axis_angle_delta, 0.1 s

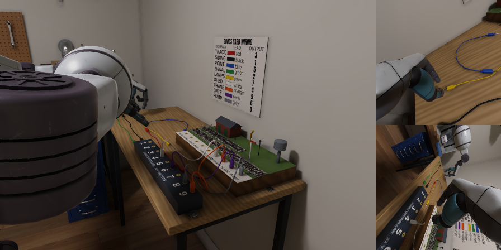R 622 -33 182, 67 0 -75, 0 100 0, 18, tips 22 31 153, 23 84 155, 8 55 93. L 768 556 66, -1 -9 -100, -100 3 1, 10, tips 21 -37 153, 23 -79 155, 9 -54 93. Base. Camera 417 -832 445, 41 85 -33, 90 -43 1

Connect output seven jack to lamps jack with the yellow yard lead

right position: 0.0 0.0 0.0; gripper: 1.8; thumb: 0.0 0.0 0.0; index: 0.0 0.0 0.0; middle: 0.0 -0.1 -0.1
left position: -0.1 -1.8 -1.9; rotation: 0.01 -0.01 -1.00 3.2; gripper: 0.9; thumb: 0.0 0.0 0.0; index: 0.0 -0.1 0.0; middle: 0.0 0.0 0.0
base: 0.0 0.0 0.0
